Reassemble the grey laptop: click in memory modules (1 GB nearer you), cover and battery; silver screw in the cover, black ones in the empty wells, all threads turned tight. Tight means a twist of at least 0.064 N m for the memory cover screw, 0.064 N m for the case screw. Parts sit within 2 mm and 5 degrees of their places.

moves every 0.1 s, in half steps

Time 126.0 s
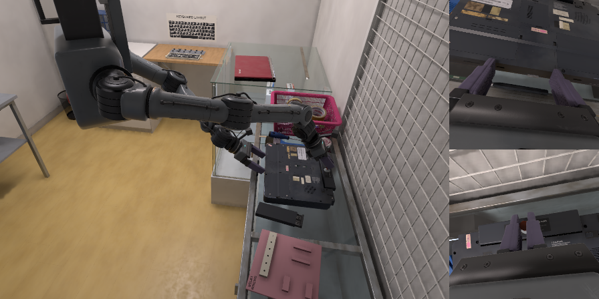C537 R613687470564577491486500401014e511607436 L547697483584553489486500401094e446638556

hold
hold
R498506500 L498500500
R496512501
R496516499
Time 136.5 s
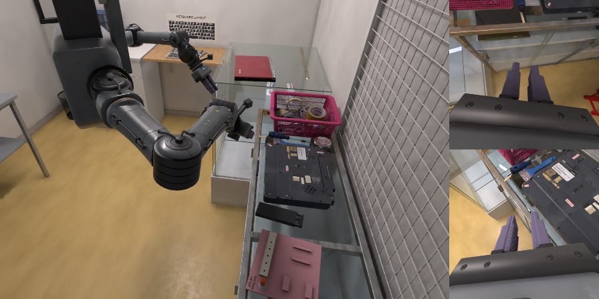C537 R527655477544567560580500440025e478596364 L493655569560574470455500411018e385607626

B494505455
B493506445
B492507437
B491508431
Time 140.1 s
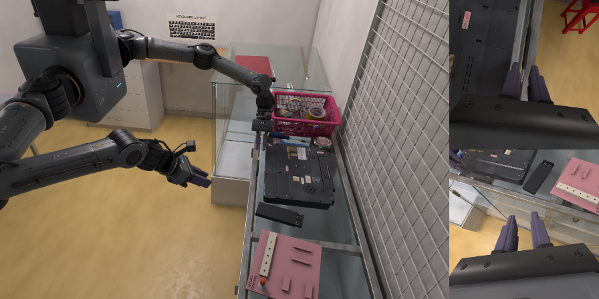C537 R491655412569567527536500407025e388596343 L544690499491578439401500515018e480609562

hold
L493514481
L489528462
L487534456
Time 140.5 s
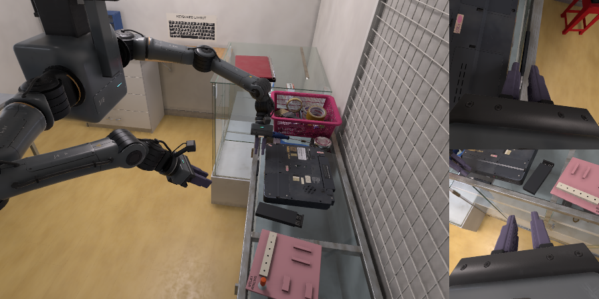C537 R490655412569567527536500407025e388596343 L542694494490578439401500515018e480611560

L490532461
L496526474
L496520484
L498518492
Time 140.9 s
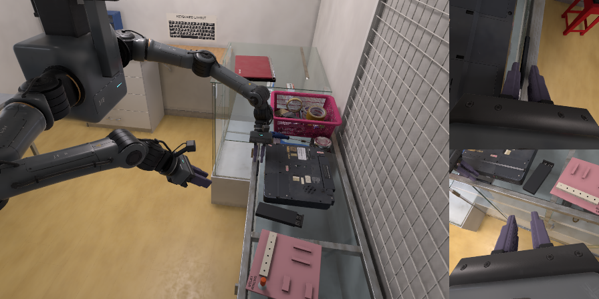C537 R491655412569567527536500407025e388596343 L541700488491578439401500515018e480614555

L498516492
L501510494
hold
hold
L500500502500500500482
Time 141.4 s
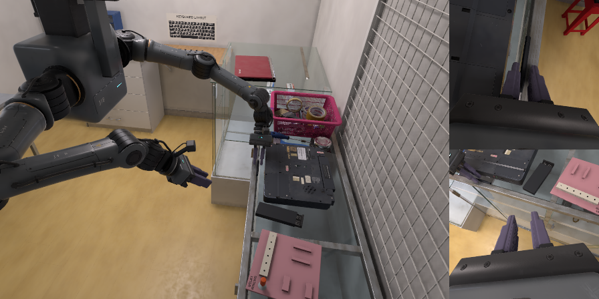C537 R491655412569567527536500407025e388596343 L541702487491578439401500515018e480616553

hold
L500500500
hold
hold
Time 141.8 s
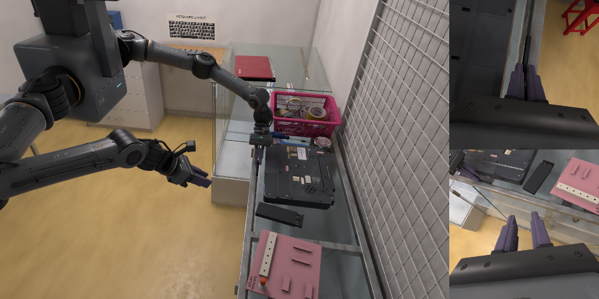C537 R491655412569567527536500407025e388596343 L541702488491578439401500515008e480616553

hold
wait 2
R504498526501486498500 L500474500
R508498551503472497500 L498450500
R512498559503468497500 L496440501
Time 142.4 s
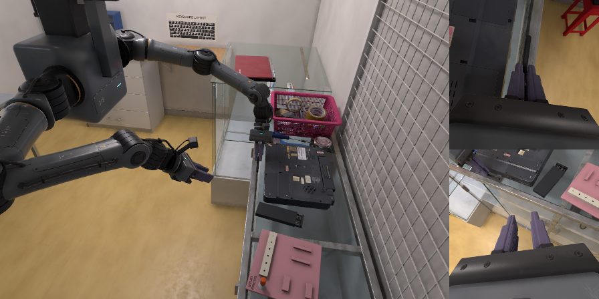C537 R492655419565566537549501413025e390597343 L541695488491579439401500515008e480613557

R512496557503468497500 L486444495498502500500
R509496555503468497500 L468446485486504503500
R509498555503468495500 L452450479475508508500
R508498560503468495500 L439454476471508509500
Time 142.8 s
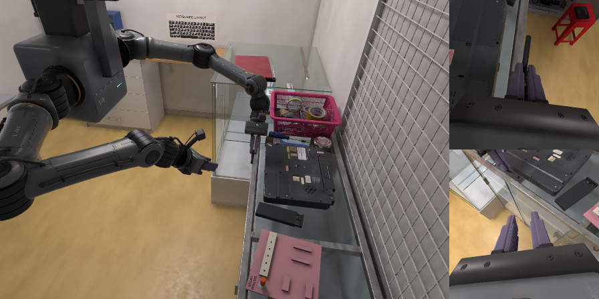C537 R494654430557563552566501425025e399598344 L535684485487572432402499518008e479610568

R508496558503468497500 L431456472469508508500
R507498556503468497500 L429456472467510508500
R507498556503468497500e547496515 L430456474467510508500
R507496554503468497500 L430454474467510508500
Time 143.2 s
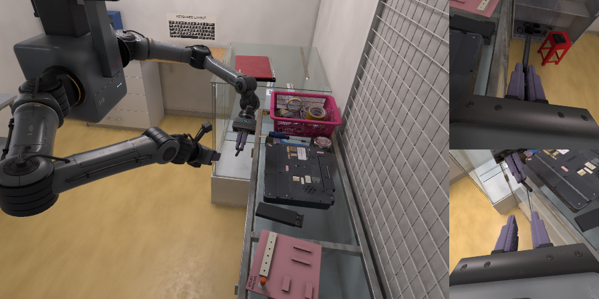C537 R495653445542560568585501447025e409598348 L517673478477551417403499526008e474616580

R507496554503468497500 L430454474469510508500
R507498556503468497500 L430456474469508510500
R507498552503470497500 L435458477471508509500
R503498530503482497500 L460474487481506505500
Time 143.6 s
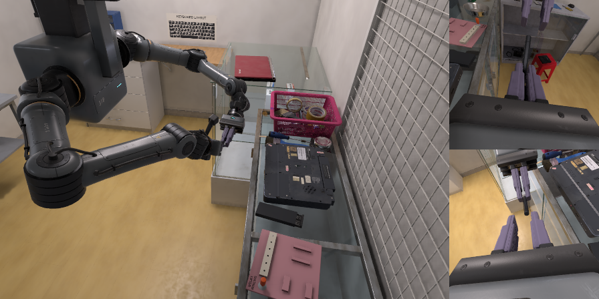C537 R497653456526558577595500468025e421598353 L503663472469530410405500532008e468623588

hold
hold
hold
hold
R507516519
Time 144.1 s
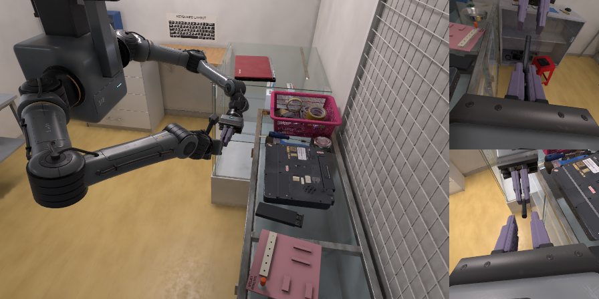C537 R497653456526557578595500468025e421599353 L502663472469529409405500532008e467624588

R513530538 L500500500
R516534548
R516532541
R510524531
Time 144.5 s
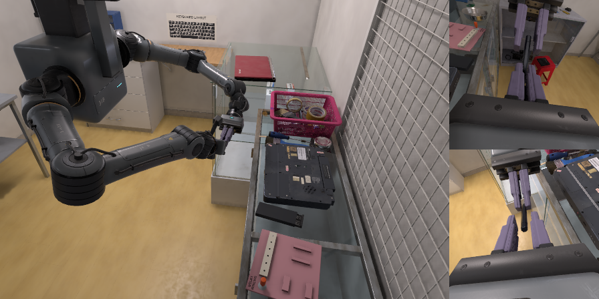C537 R500660465526557578595500468025e429603359 L502663472469529409405500532008e467624588

R507514519
hold
R500502502
hold
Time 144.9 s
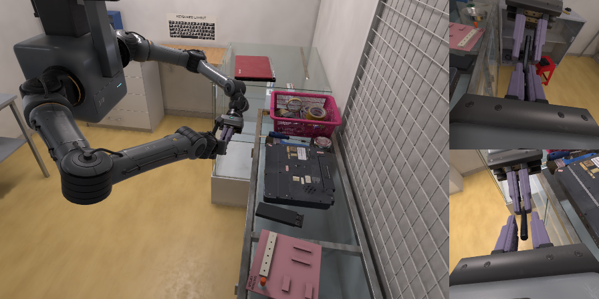C537 R501662468526557578595500468025e431604360 L502663472469529409405500532008e467624588

R500500500500500500475
hold
hold
hold
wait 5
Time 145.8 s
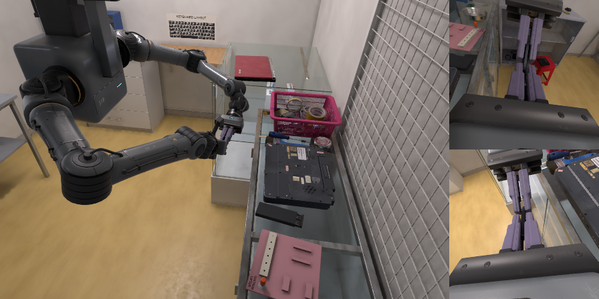C537 R501662468526557578595500468010e431604360 L502663472469529409405500532008e467624588

hold
hold
hold
L500500500500500500518
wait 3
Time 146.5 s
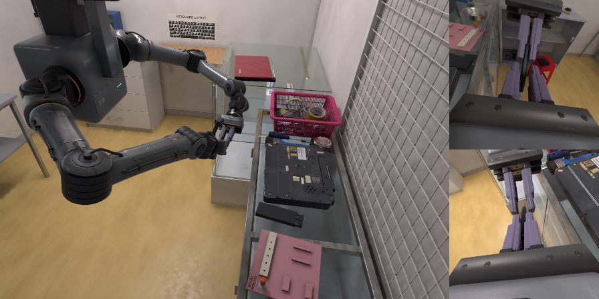C537 R501662468526557578595500468009e431604360 L502663472469529409405500532026e467624588

hold
hold
L502498510
L509492527
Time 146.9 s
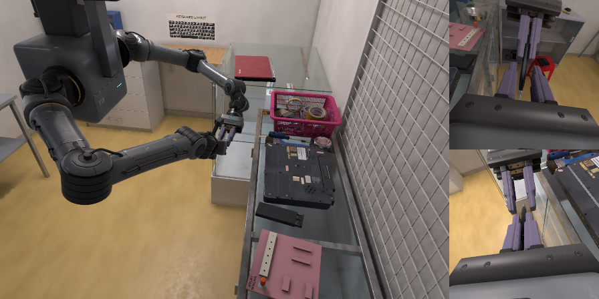C537 R501662468526557578595500468009e431604360 L503663474469529409405500532026e467624588

L513488538
L516488539
R496500474495506505500 L513488546504494501500
R487502431488514511500e464470472 L507488556511482502500
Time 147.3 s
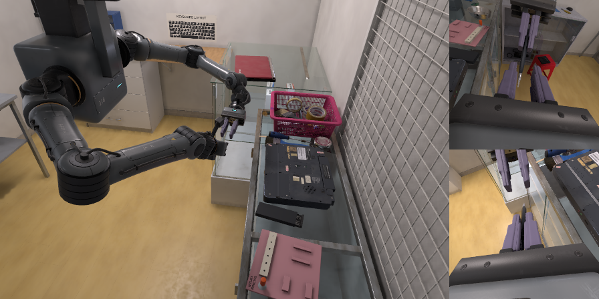C537 R500662464527560575594501465009e430603360 L506660484473531409404499529026e465621594

R478504400482518513500e447466461 L503490561515474501500
R475504391481520515500e441472463 L501492564516472500500
R478502392481522515500 L504490565517472502500e447486560
R480502394481522515500 L504488565517472502500e446482556
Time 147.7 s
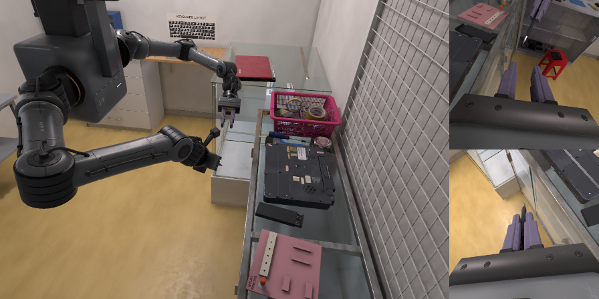C537 R496662443531571563587504452009e418596351 L506658496490541409401496509026e454617609

R477504390479520515500 L504490565516472500500
R475502391481520515500 L504490565516472500500
R475502391481522515500 L502492567515472503500
R473502391479522515500 L504490567515472501500
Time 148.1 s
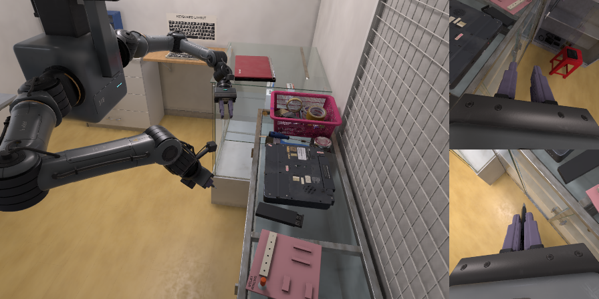C537 R490663415531584544576506436009e406593347 L507656513511553416401496484026e442611619

R470502392480520517500 L504488567516472500500
R466502393481522517500 L504488567517472502500
R460502395481522515500 L502490567517472502500
R454502398479522515500e461490491 L500490568516472500500
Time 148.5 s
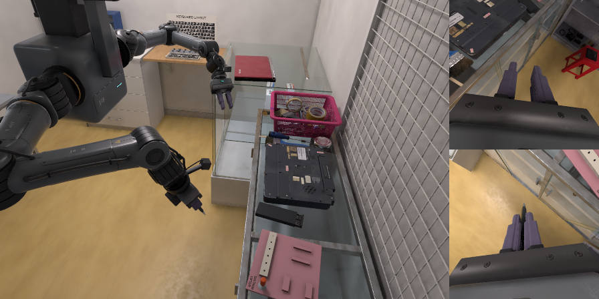C537 R482663392527592527564504423009e397592344 L507653528528564428407498462026e431604626

R449502401481522515500e462490495 L503490553513478501500
R447500402483524514500 L502496524506490501500
R442502405489526513500
R439502410495528512500
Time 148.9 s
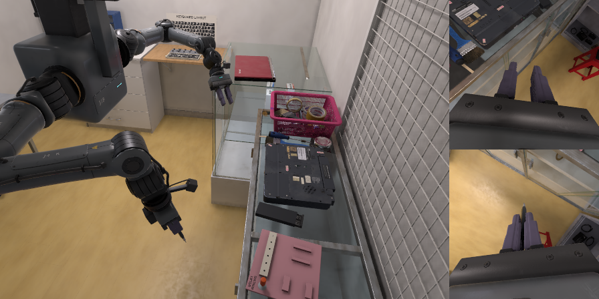C537 R469664370521597513548501412009e387592342 L507652534533567433410500456026e427600629

R434502413498530511500
R432500416498532511500
R440500430498528509500
R456502455499518504500
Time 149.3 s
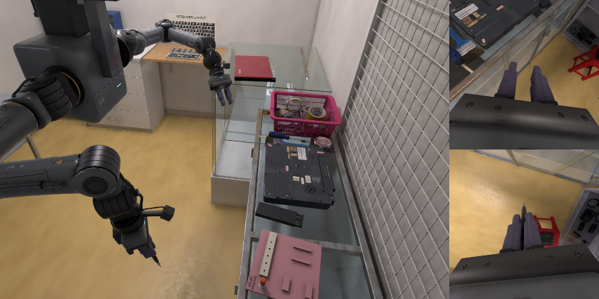C537 R456664354517598508527503404009e373594342 L507652533533567433410500456026e427600628

R468502471499512504500
R472500472499512504500e478498501
R472500470499512502500
R465500465499512504500
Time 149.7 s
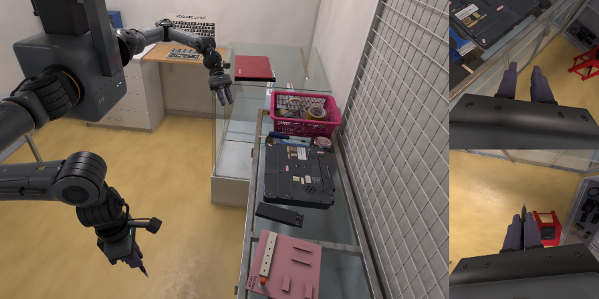C537 R450664348515599506520503402009e367595343 L507652533533567433410500456026e427600628

R444502450499520506500
R425502436500528508500e445472511 Le500500502
R417500432500530508500e444462516
R415500430498530509500e447458517
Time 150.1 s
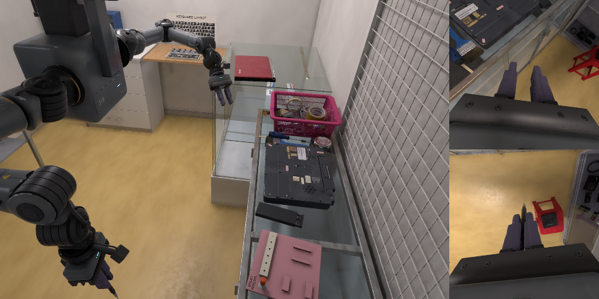C537 R433664333510599503498503400009e357589345 L507653533533567433410500456026e427600628

R414502435498528509500e453452520
R413502437500530508500e462444522
R410502442500530508500e469436524 L500500500
R409500446498530509500e474430527
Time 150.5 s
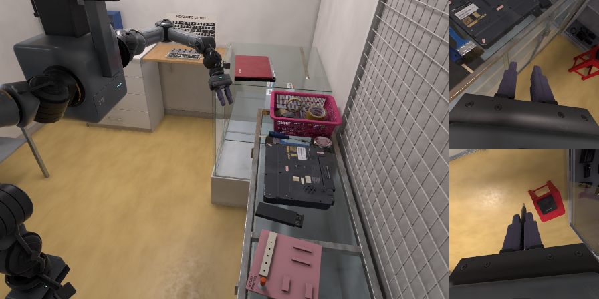C537 R416665321505600501478502403009e348577350 L507652533533567433410500456026e427601628

R406502451498530509500e479438526
R401502458499530506500e475458525
R398500463499530504500
R398502469500528502500
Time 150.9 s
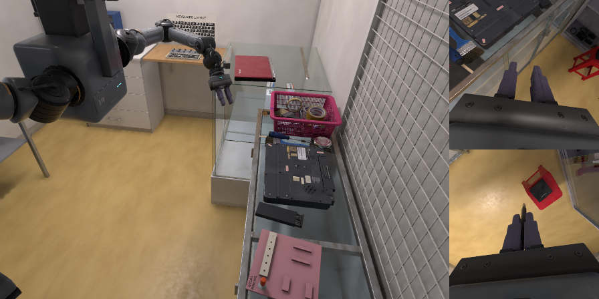C537 R394665311500600500455500410009e342567356 L507652533533567433410500456026e427600628

R397502476500526500500
R397502484500524500500
R397502490500524500500e457492533
R396502495500524500500e459496533
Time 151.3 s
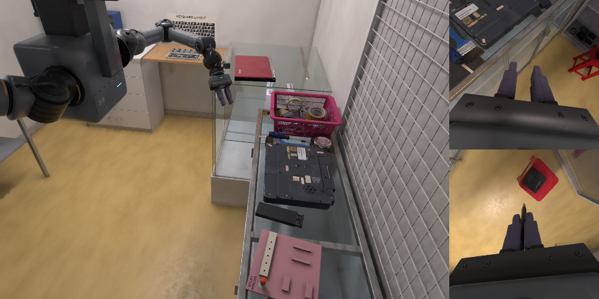C537 R368665306500600500437500422009e333564363 L507652533533567433410500456026e427600628

R394502497500524500500e461494534
R395500499500526500500e465494533
R395500501500526502500e468498530
R395502499499524502500
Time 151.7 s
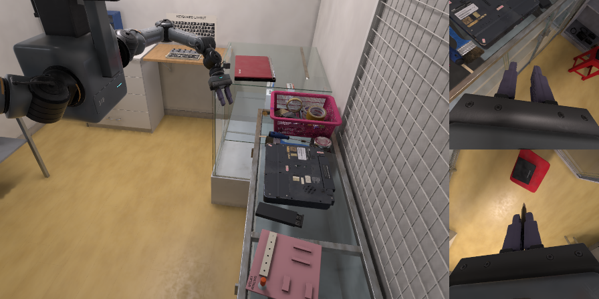C537 R347666306500600500424500434009e325563370 L507652534533567433410500456026e427601628

R395502499500524500500
R407500500500522500500
R451500500
R488500501
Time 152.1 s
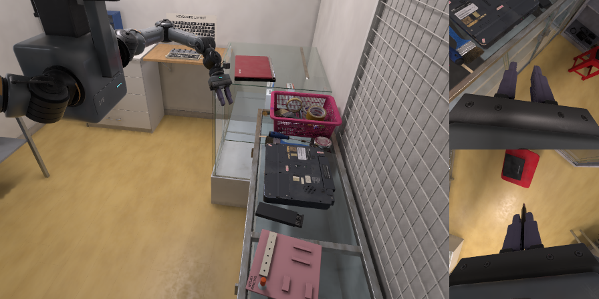C537 R329666306500600500416500446009e321563373 L507652534533567433410500456026e427601628

hold
R502500500500500500500
B500500501
B501500506
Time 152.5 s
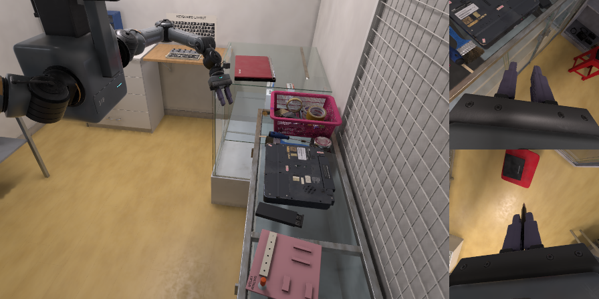C537 R330666306500600500416500446009e321563373 L507652534533567433410500456026e427601629

B502501514
B504502522
B505503531
B506504539
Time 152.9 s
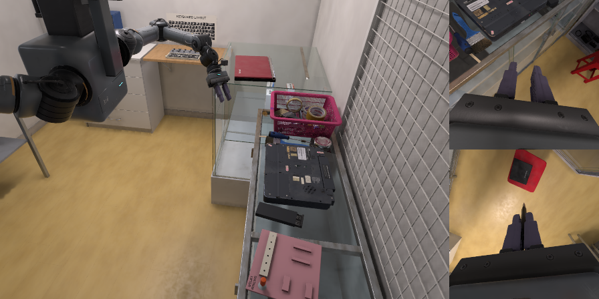C537 R346666303500600500421500439009e331563370 L505652545538567436414500449026e419601632

B508505546
B509506552
B509506558
B510506564
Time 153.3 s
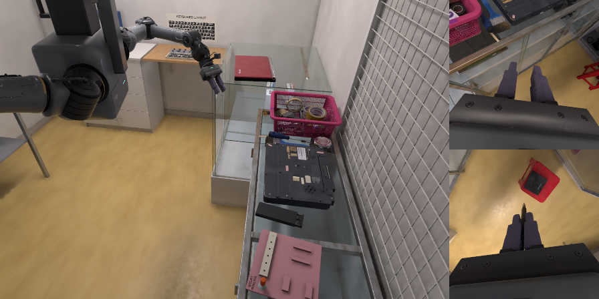C537 R383666302500600500432500427009e354563366 L498652567549567444424500435026e400601639

B511507569
B512508573
B512508576
B512508578
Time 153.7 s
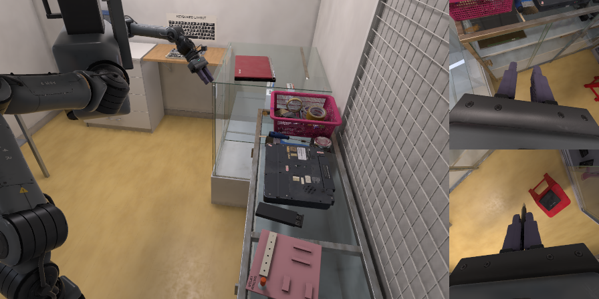C537 R431666311500600500451500413009e388563367 L483652596560567456441500419026e371601642

B512509580
B513509580
B513508579
B512508577
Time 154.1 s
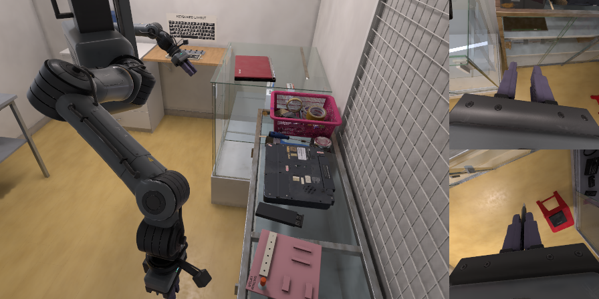C537 R474666330500600500471500404009e424563376 L463652619568567470460500408026e340600639

B512508575
B511507572
B511507568
B510507563
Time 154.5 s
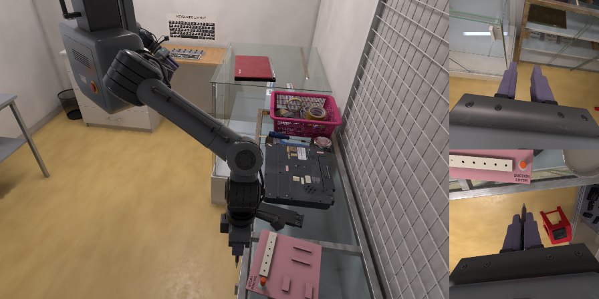C537 R517666361500600500495500400009e454563392 L434652638574567488484500401026e313601629

B509506558
B508505551
B507504543
B506504536
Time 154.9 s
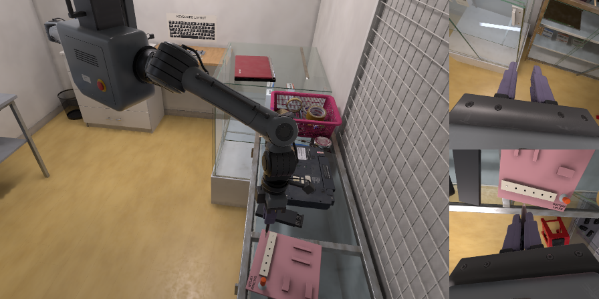C537 R538666385500600500511500401009e473563408 L415652647575567499499500400026e295601619

B505503529
B503502520
B501501511
hold
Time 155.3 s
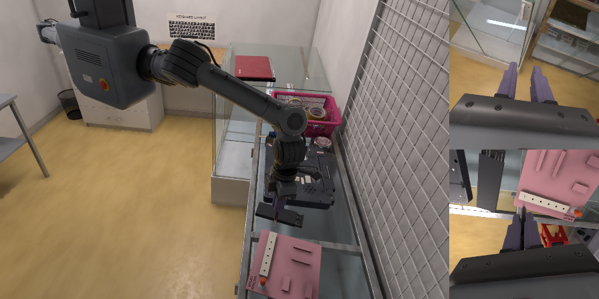C537 R544666395500600500516500401009e479563415 L407652649574567503505500400026e288601614

hold
hold
hold
hold
R500506498500486500500
